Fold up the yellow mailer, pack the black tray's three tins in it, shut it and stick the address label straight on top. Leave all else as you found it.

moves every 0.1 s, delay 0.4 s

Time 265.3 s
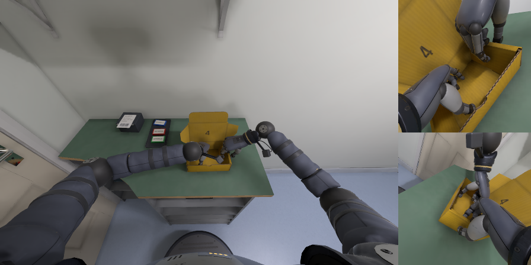C547 R532643340483598500402483497010t515529624i516564624m506544570r491540563l479540557e602607277 L504649342501600501465501406048t514497624i515411625m506457573r491459565l479461558e417598297 E498547

Rt500514496i501489496
R501503502t501515496i502488496r500500499
Rt501515496i502486495l500501499
Rt501516496i503485495m500500499
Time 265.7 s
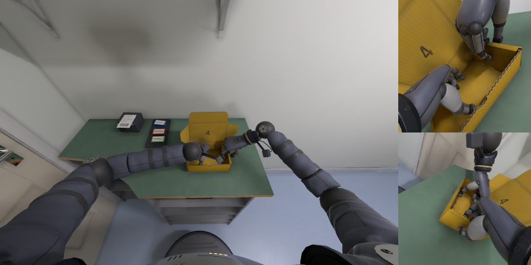C547 R532643340483599500402483497007t515530624i516561624m506544569r490541562l479540556e602607277 L504649342501600501465501406048t514497624i515411625m506457573r491459565l479461558e417598297 E498547

Rt501517495i503484494r500501499
Rt501518494i503483493
Rt501519494i502481493m500500499l501500499
Rt501520493i503480492r500500499
R500503502499500501500
R502503503499500507500t502522492i504479491m500500499r500500499l500500499
R504502502499500513500t502523492i504478490
R504501502499500516500t501524491i503476489m500500499r500501499
R503500501499499516500
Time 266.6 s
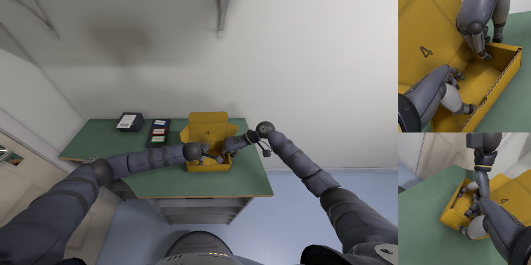C547 R533643340483599500402483497006t515531624i516560624m506544567r490542560l479541554e602607277 L504649342500600501465501406048t514497624i515411625m506457573r491459565l479461558e417598297 E498547

R504500500499499516500t500526490i494476488m500500499r500501499l500501499
R503498501500499516500t502526490i497474487
R501497503500500510500t504525490i501472486m500500499r500500499
R500498504500500504500t506527489i504471486
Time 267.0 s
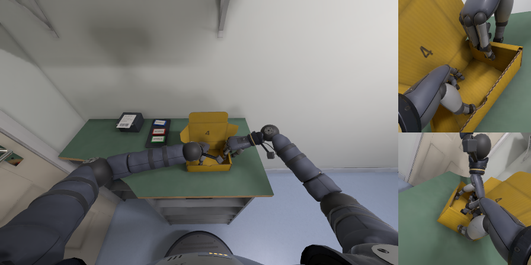C547 R533642340466594499406466498005t516532624i525560625m506544566r490542559l479541553e602609274 L504649342501600501465501406048t514497624i515411625m506457573r491459565l479461558e417598296 E498547

Rt506528488i504470484m500501499r499500499l500500499
Rt507529488
Rt507530487i505469483m500500499
hold
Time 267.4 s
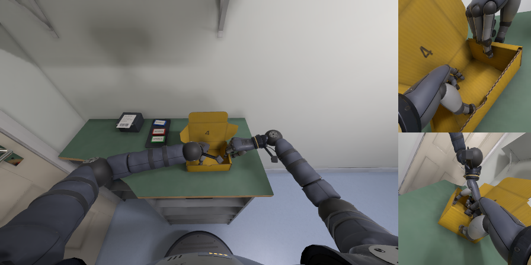C547 R534642340451587498413451498005t513533623i517560625m506544565r490543558l478542552e600613271 L504649342500600501465501406048t514497624i514411625m506457573r491459565l479461558e417598297 E498547

hold
R500496503500500503500
R500494503500500505500
R501493504500500505500
R501492503500500505500t508531486m500501499r500501499
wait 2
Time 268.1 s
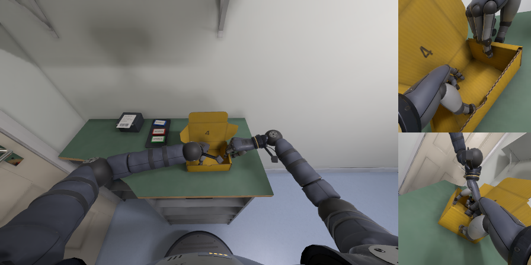C547 R534642340451587498413451497005t513533623i516560625m507545563r489542557l478542551e600613271 L504649342500600501465501406048t514497624i514411625m506457573r491459565l479461558e417598297 E498547

hold
hold
hold
R500497501500500499500t507528489i504475487
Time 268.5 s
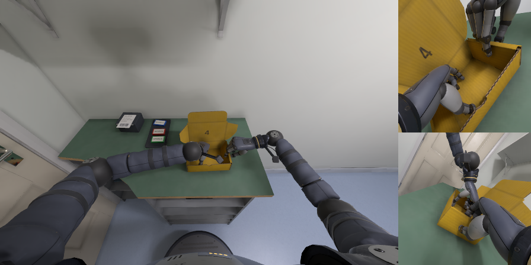C547 R534641340447585498415447497006t513532624i516559625m507545563r490543556l478542551e600613270 L504649342501600501465501406048t515497624i514411625m506457573r491459565l479461558e417598296 E498547

R499499501500500496500t505520493i503482492
R499500501500500493500t501507498i500494498
R498501501500500490500t499500500i499501500
R497502501500500486500t499499499i499503500
R497505501500501482500t500501499i500501500
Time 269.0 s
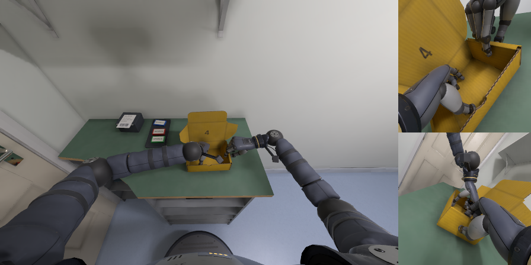C547 R534641340449586499414449497006t514531624i517559624m507546562r490543556l478542551e600613270 L504649342501600501465501406048t515497624i514411625m506457573r491459565l479461558e417598296 E498547

R497508501500501481500t500501499i500501500
R497508501500500482500t500499500i500502500
R499506501500500489500t500498500
R500503502500500496500
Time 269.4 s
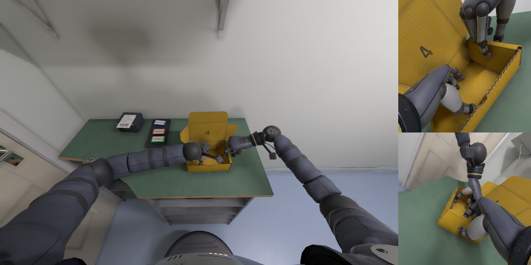C547 R533641341464593499407464496011t514527624i516562625m507546562r490543556l478542551e602611273 L504649342500600501465501406048t515496624i515410625m506457573r491459565l479461558e417598297 E498547

hold
hold
Rt501503501i499503501m500498512r500497510l501497508
Rt501504501
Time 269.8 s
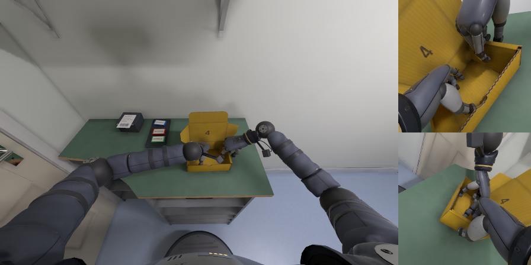C547 R533643340484599500401484497014t514527624i516565625m507546562r490543556l478542551e602607277 L504649342501600500465501406048t515496624i515410625m506457573r491459565l479461558e417598297 E498547

hold
Rt501505500
Rt501506499i500498499
Rt501507498i501491498
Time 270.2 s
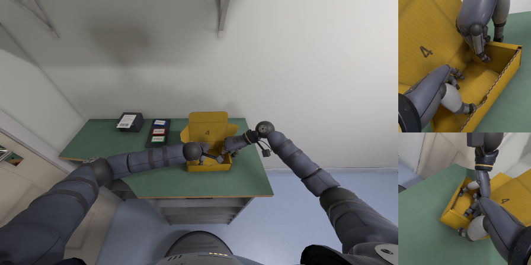C547 R533643340484599500401484497013t514527624i515568626m507543568r490541562l478539556e602607277 L504649342501600500465501406048t515496624i515410625m506457573r491459565l479461558e417598297 E498547

Rt502519493i503477493m499501501r500500498l500501498
Rt504531486i506466486m500501498r500500497l501500497
Rt504535483i505469486m500500497l501501497
Rt505535483i505473488m500500497r500500497l501501497
Rm500500497r500500497
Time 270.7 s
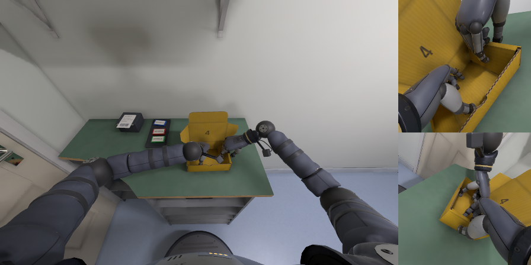C547 R533642341484599501401484497010t515531625i515569626m507543571r490540566l479539559e602607277 L504649342500600500465501406048t515496624i515410625m506457573r491459565l479461558e417598297 E498547

Rm500500497l500500498
Rm500500497r500501497l500500498
hold
Rm500501498r500501497l500501498
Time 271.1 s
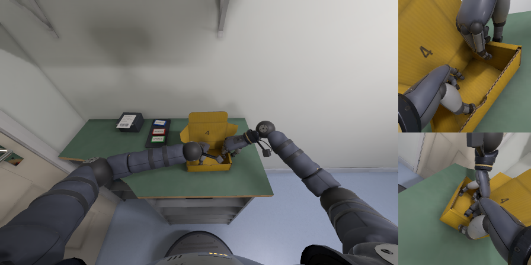C547 R533643341485599501401485497004t515534624i516561624m507544568r490540563l479540556e602607277 L504649342500600501465501406048t515496624i514410625m506457573r491459565l479461558e417598297 E498547

hold
hold
R499503501499500506500t505537480i505469484r500501498l500501499
R501502501499500511500t505538480
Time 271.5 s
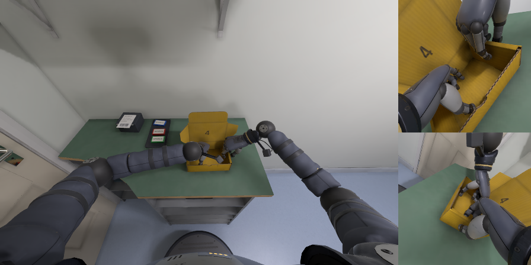C547 R533643341484599500401484497004t515534624i516561624m507544564r490541559l478540553e602607277 L504649342500600501465501406048t515496624i514410625m506457573r491459565l479461558e417598297 E498547

R502502501499499513500i505468484r500501499
R501501501499499513500i505467483r500501499e500505493
R501501501499500514500
R501500501500500514500
R501499501500500514500t505535481i506465481
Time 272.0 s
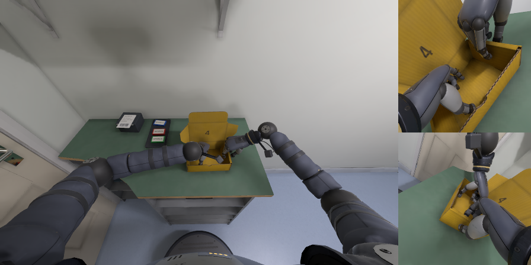C547 R534643340477597500403477497003t515535623i517562624m507545563r490542556l478542551e602608275 L504649342500600500465501406048t515496624i514410625m506457573r491459565l479461558e417598297 E498547

R500499501499499514500
R500498501499499515500
R500498501500500514500
R499497501500500510500t506532483i506472485
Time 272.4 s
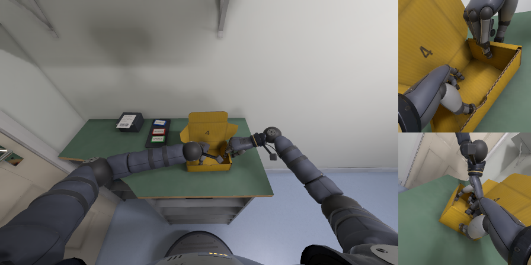C547 R534643340459591499409459497002t515537623i517563625m507545563r490543556l478542551e602611272 L504649342500600501465501406048t515497624i514410625m506457573r491459565l479461558e417598297 E498547

R499497501
hold
hold
hold
